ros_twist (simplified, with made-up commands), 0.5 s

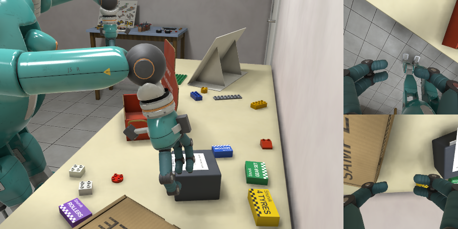R 565 -574 138, 28 -9 -96, 32 95 1, 43, tips 0 -31 129, 12 29 130, -12 29 130. L 351 258 176, 0 -1 -100, 17 -99 1, 43, tips 0 31 130, 12 -29 131, -12 -29 131. Base. Camera 505 -1075 498, 7 91 -40, 100 -7 1

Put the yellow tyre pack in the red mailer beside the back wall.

right_twist: {linear: {x: 0.000, y: 0.000, z: 0.000}, angular: {x: 0.00, y: 0.00, z: 0.00}}
right_gripper: {position: 0.126}
right_thumb: {thumb_x: 0.000, thumb_y: -0.080, thumb_z: 0.033}
right_index: {index_x: 0.000, index_y: 0.088, index_z: 0.033}
right_middle: {middle_x: 0.000, middle_y: 0.088, middle_z: 0.031}
left_twist: {linear: {x: 0.000, y: 0.000, z: 0.000}, angular: {x: 0.00, y: 0.00, z: 0.00}}
left_gripper: {position: 0.043}
left_thumb: {thumb_x: 0.000, thumb_y: 0.000, thumb_z: 0.000}
left_index: {index_x: 0.000, index_y: 0.000, index_z: 0.000}
left_middle: {middle_x: 0.000, middle_y: 0.000, middle_z: 0.000}
cmd_vel: {linear: {x: 0.000, y: 0.000}, angular: {z: 0.000}}
